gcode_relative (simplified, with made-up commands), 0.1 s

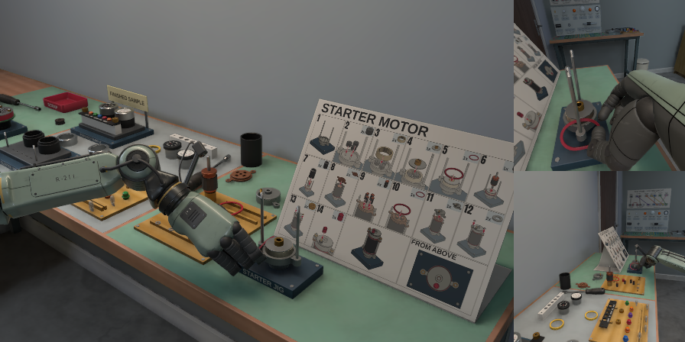R 671 102 39, 61 24 -76, 50 -86 13, 3, tips 22 41 128, 24 73 130, 8 53 89, -13 48 80. Base. Camera 764 -689 580, -10 90 -42, 99 11 -1

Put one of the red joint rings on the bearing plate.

G91 G1 X0.0 Y0.0 Z0.0 A0.0 B0.0 C0.0 S0.0
M100 (index) 0.5 -1.0 0.0
